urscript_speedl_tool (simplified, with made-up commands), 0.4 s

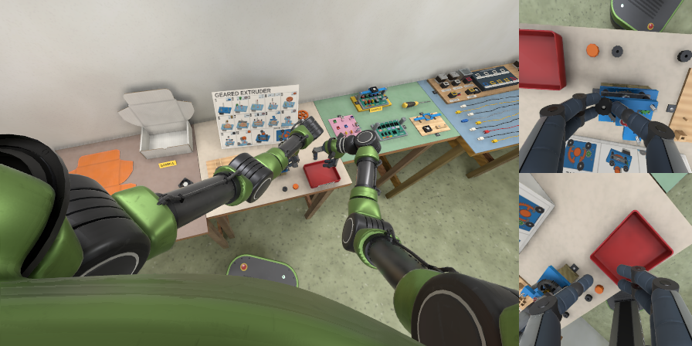R 274 833 481, -19 98 9, 88 21 -42, 33, tips 0 -26 146, 12 24 147, -12 24 147. L 119 848 474, 3 100 1, -98 3 -22, 15, tips 0 16 144, 12 -15 146, -12 -17 146. Base. Head 13 63. Camera 964, 0 89 45, 100 0 0

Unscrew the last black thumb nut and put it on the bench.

right: speedl(in_tool([0.000, 0.000, 0.000, 0.00, 0.00, 0.00]), a=5)
right: rq_move(189)
right: set_thumb([0.000, 0.000, 0.000])
right: set_index([0.000, 0.000, 0.000])
right: set_middle([0.000, 0.000, 0.000])
left: speedl(in_tool([0.002, -0.003, 0.000, 0.00, -0.06, -2.00]), a=5)
left: rq_move(255)
left: set_thumb([0.000, -0.006, -0.002])
left: set_index([0.000, 0.003, 0.000])
left: set_middle([0.000, 0.005, -0.003])
set_base([0.000, 0.000, 0.000])
set_head([0.00, 0.00])
